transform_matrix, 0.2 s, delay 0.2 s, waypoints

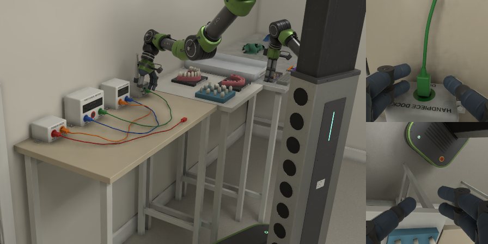R 334 -213 124, -15 29 -94, -69 65 31, 27, tips 0 -22 146, 12 22 147, -12 21 147. L 668 231 41, 7 -14 -99, -31 94 -16, 40, tips 0 29 145, 12 -28 146, -12 -28 147. Base. Camera -1089 1409 769, 72 -57 -39, -60 -79 5
right matrix: -0.709 -0.688 -0.152 0.334 -0.697 0.654 0.293 -0.213 -0.102 0.314 -0.944 0.124; gripper: 0.027; thumb: 0.000 -0.022 0.146; index: 0.012 0.022 0.147; middle: -0.012 0.021 0.147
left matrix: -0.949 -0.308 0.070 0.668 -0.315 0.938 -0.144 0.231 -0.021 -0.159 -0.987 0.041; gripper: 0.040; thumb: 0.000 0.029 0.145; index: 0.012 -0.028 0.146; middle: -0.012 -0.028 0.147
base: 0.000 0.000 0.000

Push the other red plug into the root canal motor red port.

right matrix: -0.714 -0.684 -0.151 0.335 -0.693 0.659 0.293 -0.212 -0.100 0.314 -0.944 0.123; thumb: 0.000 -0.023 0.146; index: 0.012 0.023 0.147; middle: -0.012 0.022 0.147
left matrix: -0.949 -0.308 0.074 0.615 -0.315 0.938 -0.143 0.223 -0.026 -0.159 -0.987 0.078; gripper: 0.043; thumb: 0.000 0.031 0.146; index: 0.012 -0.030 0.146; middle: -0.012 -0.030 0.147
base: 0.000 -0.001 -0.001
